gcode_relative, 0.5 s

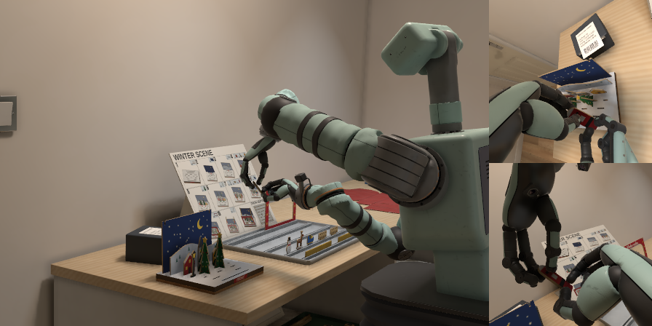R 540 -65 200, 86 38 -33, 48 -82 31, 3, tips 15 27 90, 16 48 92, 5 38 54. L 534 -55 234, -27 -6 -96, -70 -67 24, 7, tips 17 -45 100, 18 -64 105, 3 -65 105. Base. Camera -347 1459 508, 52 -84 -13, -85 -53 4

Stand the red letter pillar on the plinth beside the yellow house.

T1 G91 G1 X0.0 Y0.0 Z0.0 A0.0 B0.0 C0.0 S0.0
T2 G91 G1 X-4.5 Y-4.7 Z-5.5 A0.0 B0.0 C0.0 S6.5
